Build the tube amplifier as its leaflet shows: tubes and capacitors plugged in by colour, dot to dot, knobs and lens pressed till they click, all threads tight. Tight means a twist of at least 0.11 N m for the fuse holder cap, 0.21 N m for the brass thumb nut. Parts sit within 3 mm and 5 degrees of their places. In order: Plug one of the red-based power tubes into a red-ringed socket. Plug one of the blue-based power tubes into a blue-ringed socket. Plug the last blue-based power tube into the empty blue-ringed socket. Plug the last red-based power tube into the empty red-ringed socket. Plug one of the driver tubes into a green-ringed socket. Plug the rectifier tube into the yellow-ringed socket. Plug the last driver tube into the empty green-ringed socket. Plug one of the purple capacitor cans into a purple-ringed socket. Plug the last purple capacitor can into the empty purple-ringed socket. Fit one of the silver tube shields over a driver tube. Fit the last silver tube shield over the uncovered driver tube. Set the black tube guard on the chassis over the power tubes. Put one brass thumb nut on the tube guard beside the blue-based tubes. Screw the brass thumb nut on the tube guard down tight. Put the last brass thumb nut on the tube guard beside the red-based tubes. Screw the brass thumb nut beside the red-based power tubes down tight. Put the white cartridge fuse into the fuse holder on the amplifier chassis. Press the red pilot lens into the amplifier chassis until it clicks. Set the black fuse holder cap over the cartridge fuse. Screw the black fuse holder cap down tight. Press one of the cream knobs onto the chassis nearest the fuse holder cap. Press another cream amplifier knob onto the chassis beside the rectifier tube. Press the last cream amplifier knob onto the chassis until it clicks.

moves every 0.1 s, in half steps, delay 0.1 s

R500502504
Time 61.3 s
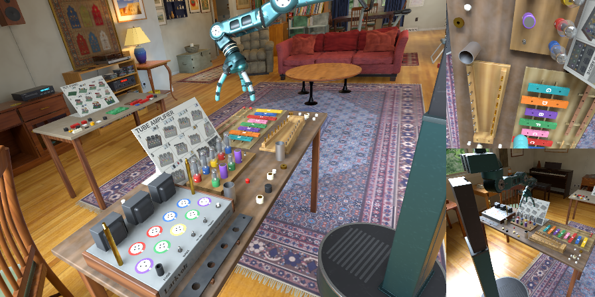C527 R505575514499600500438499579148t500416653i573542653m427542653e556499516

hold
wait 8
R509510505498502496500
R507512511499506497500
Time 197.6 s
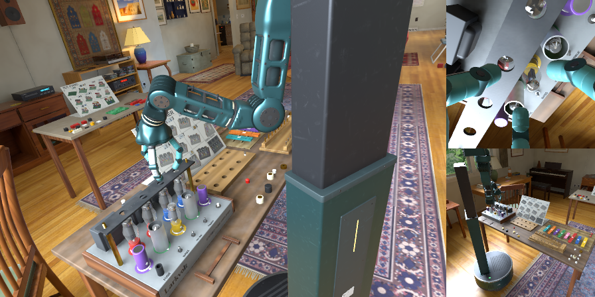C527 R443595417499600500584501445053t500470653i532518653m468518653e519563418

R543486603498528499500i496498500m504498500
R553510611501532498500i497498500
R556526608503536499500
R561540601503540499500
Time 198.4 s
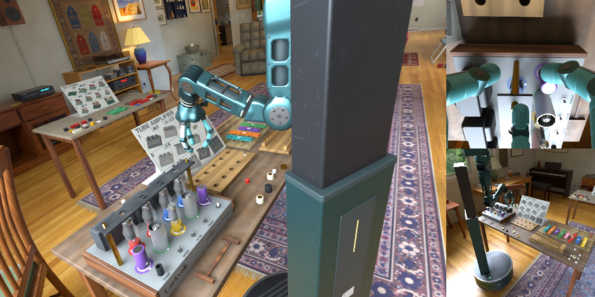C527 R465600458499600499546499411045t500469653i527515653m473516653e532564420

R582554577501550498500
R586554570503550499500
R592554564503550499500
R598554558503550499500
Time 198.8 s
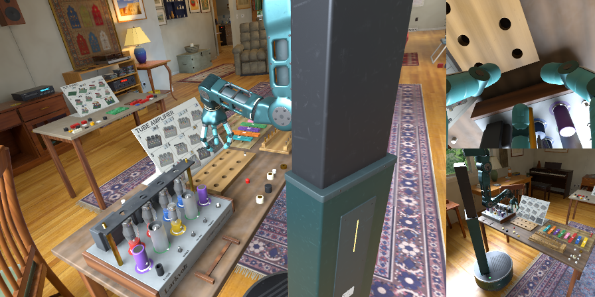C527 R483611475499600499510499401045t500469653i527515653m473516653e536564416

R601554553504550498500
R603552545504548498500
R606552540501544498500
R608554534501540498500
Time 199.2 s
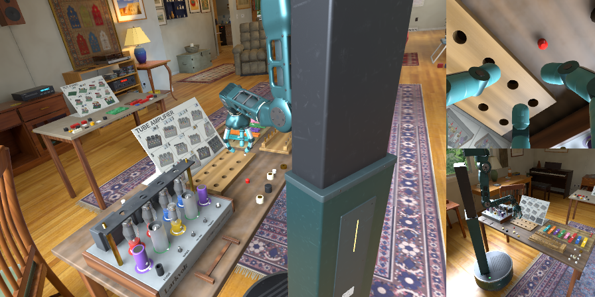C527 R505622487499600500474499404045t500469653i527515653m473516653e535563413

R607556531501538498500
R607558524502536497500
R605560519502532497500
R592560513503526499500
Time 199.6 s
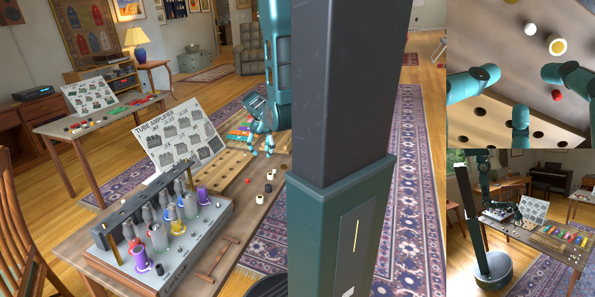C527 R528634493499600499447499415045t500469653i527515653m473516653e532564415

R575556507501520498500
R549548504502514497500
R527538502501508498500
R511522502
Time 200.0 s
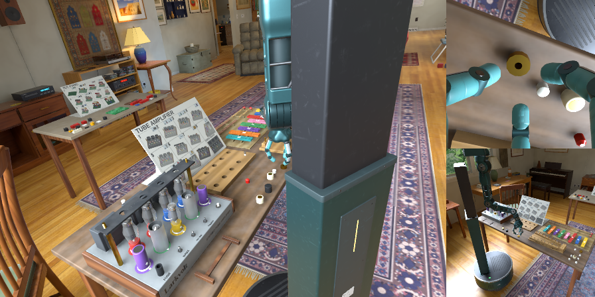C527 R544646495499600500434499425045t500469653i527515653m473516653e531564420

hold
R500500500501500498500
hold
hold
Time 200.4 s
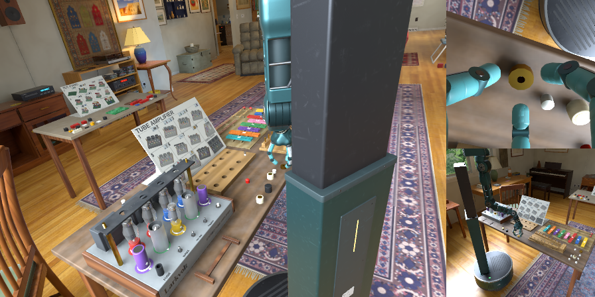C527 R546649495500600500433500425045t500469653i527515653m473516653e531564422

R500510500t500503500i497498500m503499500
R500520500t500505500i495497500m504497500
R500520500t500505500
R500516500t500505500i495497500m505497500
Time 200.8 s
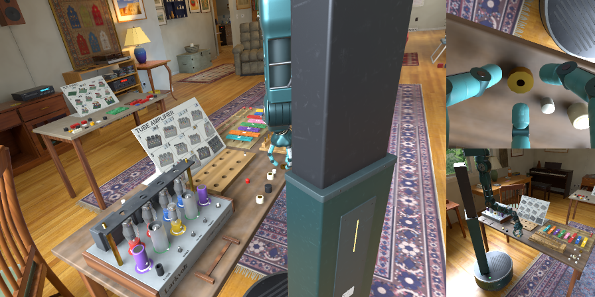C527 R546651495500600500433500425041t500472653i525514653m475515653e531564423

R500510500t500505500i495497500m505497500
R500504500t500505500i495497500
R500502500t500505500i495497500m505497500
Rt500505500i495497500m505497500
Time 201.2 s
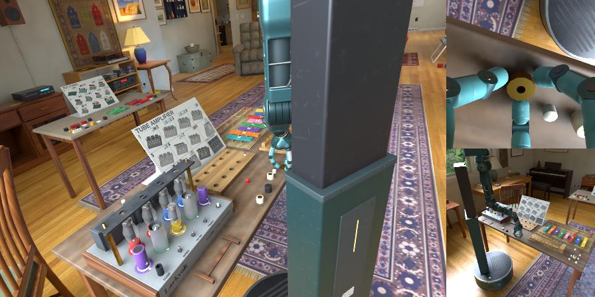C527 R546653495500600500433500425028t500478653i519511653m480512653e531564424

Rt500505500i497498500m505497500
Rt500504498i494497497m505497497
Rt500509495i486492492m512493493
R500498500t500515492i479488487m519489488
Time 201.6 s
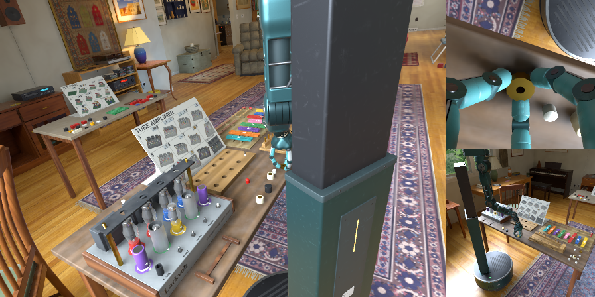C527 R546653495500600500433500425023t500481653i517510653m482510653e531564424

R496484500500498500500t500516492i479488487m521488488
R485468498500494500500
R460456493500486500500
R437450488500478500500
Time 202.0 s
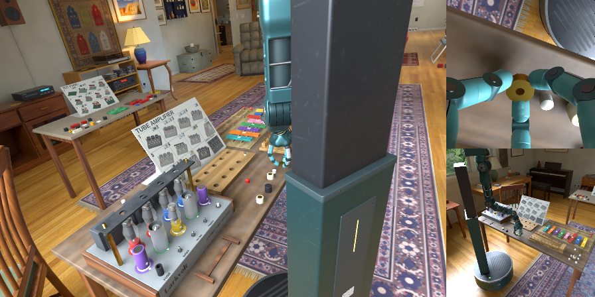C527 R543649495500600500436500423021t500482652i515509652m483510652e531564422

R414446481500466500500
R399446477500458500500
R394446471499450502500
R394446467499444502500
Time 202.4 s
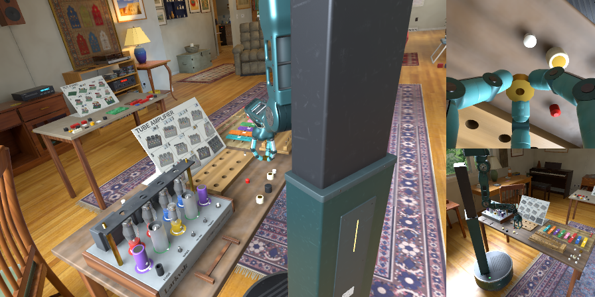C527 R524637491501600501458501409021t500482652i515509652m483510652e532564413

R394446462499440502500
R396448459499438502500
R398446456498436503500
R400446449496434502500
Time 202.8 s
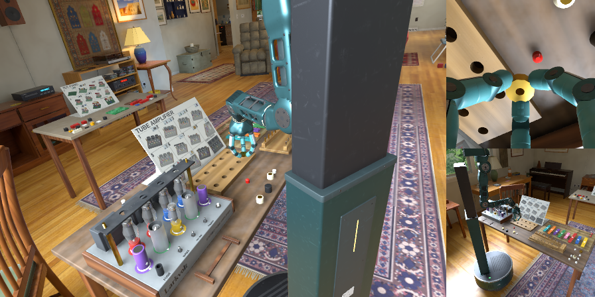C527 R502625482501600501502501400020t500482652i515509652m483510652e538563409

R403446444497434501500
R405446441499436502500
R407446437499438502500i480489489m521488488
R409446434499442502500
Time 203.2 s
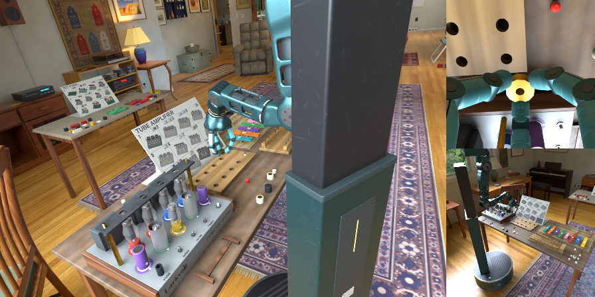C527 R481613470501600501548501412021t500482652i515509652m483510652e541563412

R412446429497446501500
R418450427497452501500
R426458433497462501500
R436468439497472501500
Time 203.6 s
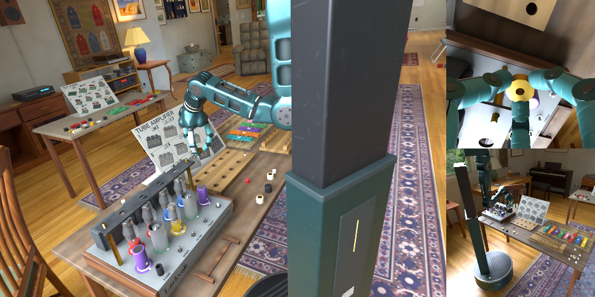C527 R463603455501600501577500436020t500482652i515509652m483510652e536564418

R454484452497480501500
R471498466499488502500
R484502484499494502500
hold
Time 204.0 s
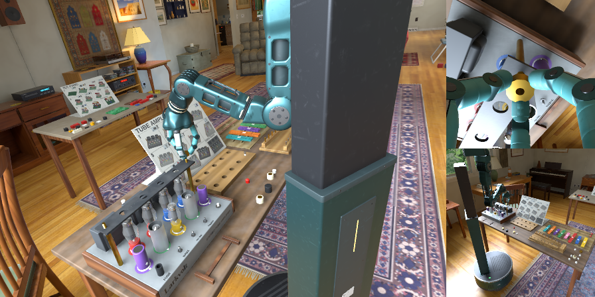C527 R455600445500600501585500447020t500482652i515509652m483510652e530564421

Ri480490489
Ri480490489
Ri480490489
R503502502i480490489
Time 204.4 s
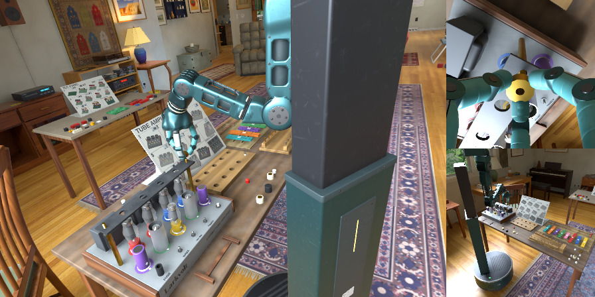C527 R454600445500600500585500447020t500482652i515509652m483510652e530564421

R505506503i480490489
R503508502i480490489
R501510503i480490489
R499510502i480490489
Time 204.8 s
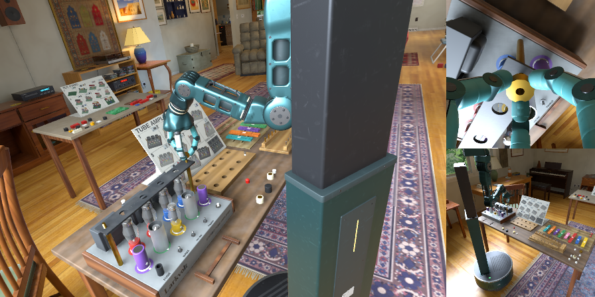C527 R455601446500600500585500447020t500482652i515509652m483510652e531564421

R500512500i480490489
R500512500t500514493i480490489
R500498500i480490488
Ri480490488
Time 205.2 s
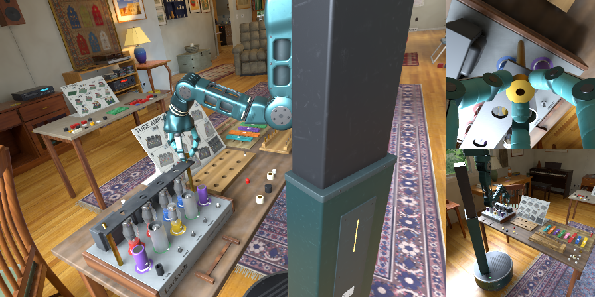C527 R455602446499600500585501447020t500482652i515509652m483510652e531564421

Ri480490488
Ri480490489
Ri480491489
Ri480491489
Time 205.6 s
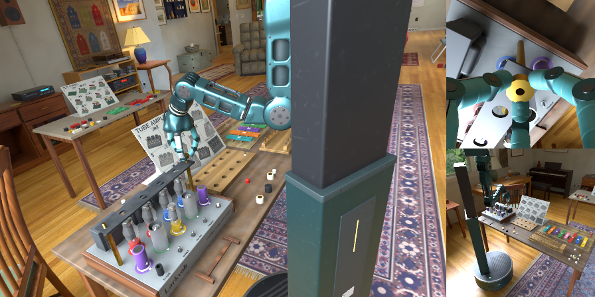C527 R455602446500600500585500447020t500482652i515509652m483510652e531564421

Ri480491489
R500496500i480491489
R500494500i480491489
R500492500i480491489
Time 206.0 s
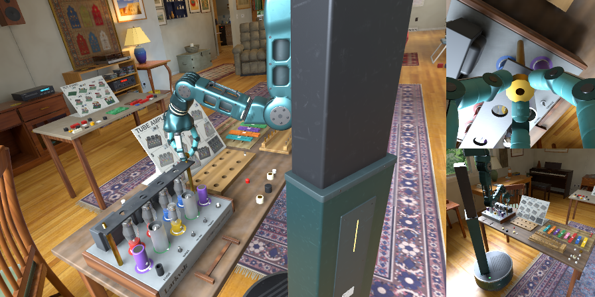C527 R455601446500600500585500447020t500482652i515509652m483510652e531564421

Ri480491489
Ri480491489
R500498500i480491489
Ri480491489
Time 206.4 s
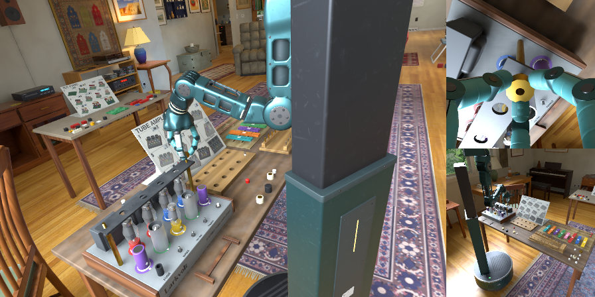C527 R455601446500600500585500447020t500482652i515509652m483510652e531564421

Ri480491489
R500502500i480491489
R500504500i480491489
R501506498i480491489
R501508498i480491489
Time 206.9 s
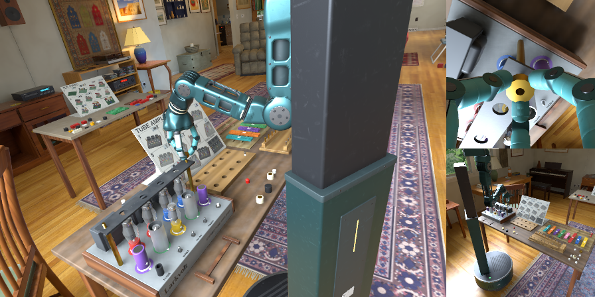C527 R455601446500600500585500447020t500482652i515509652m483510652e531564421

R500508500i480491489
R500508500i480491488m521488487
R500508500i480491489
R500510500i480491489
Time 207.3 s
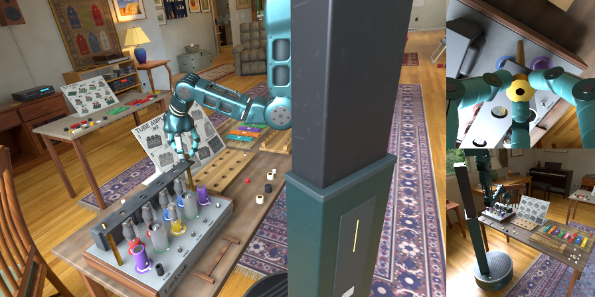C527 R455603446500600500585500447020t500482652i515509652m483510652e531564421

R500508500i480491489
Ri480491488
R500500500i480491489
Ri480492489
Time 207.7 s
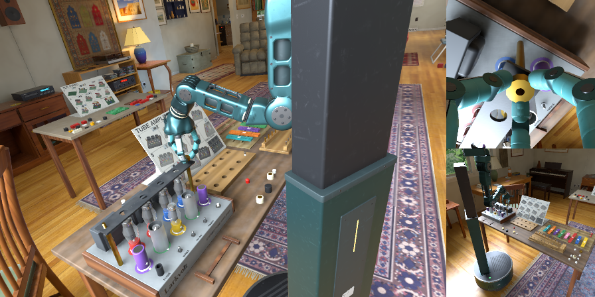C527 R455604446500600500585500447020t500482652i515509652m483510652e532564420

Ri480492489
Ri480492489
Ri480492489
Ri480492489
R499500502500514500500t499519490i474488484m527485482
R502500501500554500500t499526485i466484475m534480473
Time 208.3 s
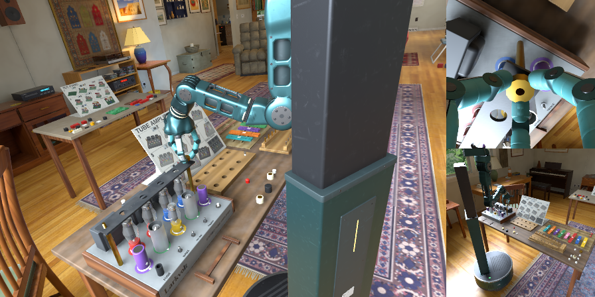C527 R455604446500600500585500447020t500482652i515509652m483510652e532564420

R503500499500592500500t499526484i466483474m535480472
R501500498500610500500t499526484i466484474
R501500498500612500500t499526484i466484475
R501500498500612500500i466484475
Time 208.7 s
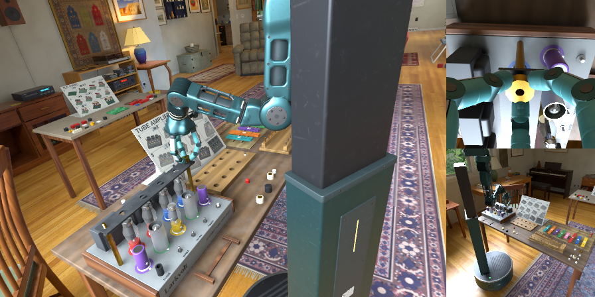C527 R455604446500600500542500409019t500483651i515508652m483510652e526564421

R499498497501598498500t499526485i466484475
R499498497501556498500t499526485i466484475
Rt499526485i466484475
R500498500500502500500t499526485i466484475
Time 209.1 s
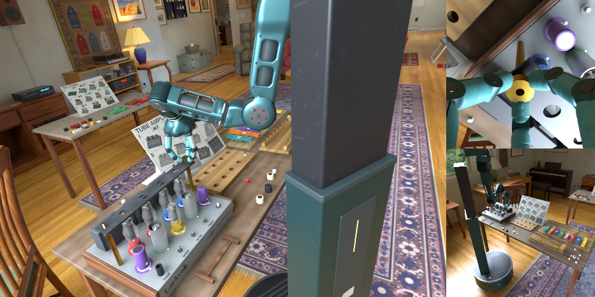C527 R455604445500600501478500403019t500483651i515508652m483510652e516563422

Rt499526485i466484475
Rt499526485i466484475
Rt500517491i476489485m525485484
Rt500504498i494497497m506496497
R500496500t500499500i501500500m499500500
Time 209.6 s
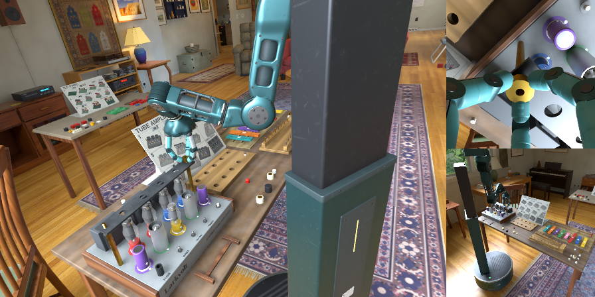C527 R455604445500600501477500403020t500483651i515508652m483510652e515563422

Rt500499500m499501500
R500494500500486500500t500499500i501501500m499501500
R497494501498444499500t500498499i501501499m499501499
R495496501498406499500t500493500i507504500m495503500
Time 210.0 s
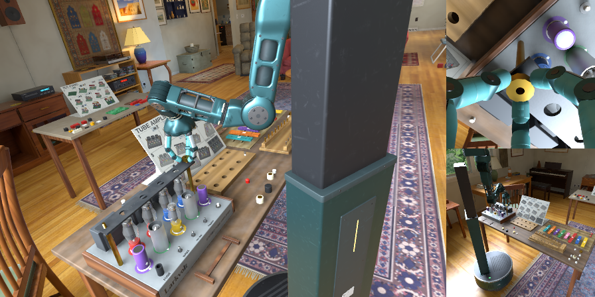C527 R455603445500600500481500402025t500480652i517510653m480511653e516563422

R496498502500390500500t500492500i508505500
R500500500499388502500t500494501i508505500
R500500500499386502500i503502500m499501500
R503500499501402503500i499500500
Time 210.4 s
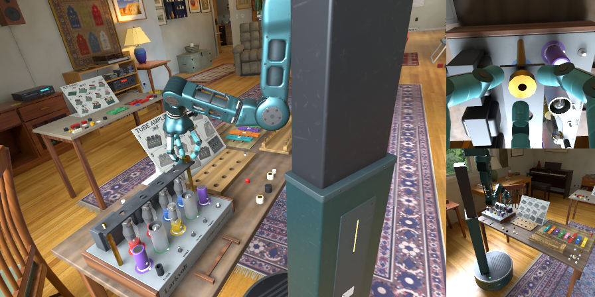C527 R454603445501600500554499416039t500472652i524514652m476514652e526564421

R511500493501444503500
R522500490499482502500i499499500
R530500501
R533502511
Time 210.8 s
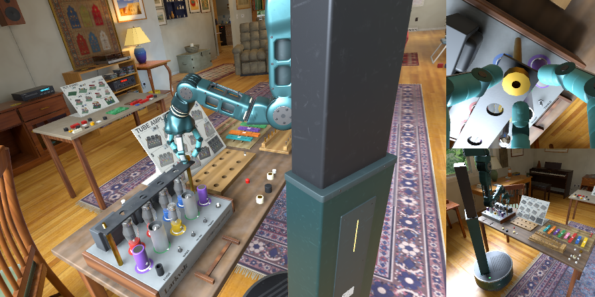C527 R457603444500600500586500449039t500472653i524514652m476514652e533564420

R539502505t500503499
R538502490t500505499
R532502475t500507498
R518502462t500509498
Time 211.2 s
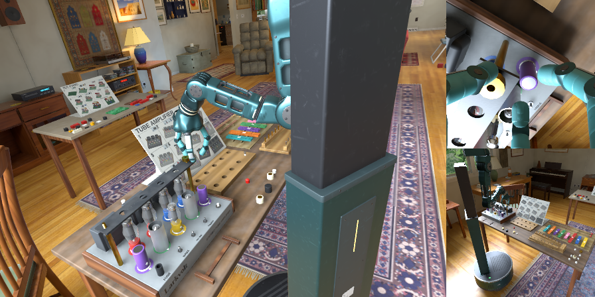C527 R463603446499600500586501449043t500466654i524514652m476514652e540563418

R498502457t500508498
R476502458t500506498
R466502475t500499500
R464502495t500497501
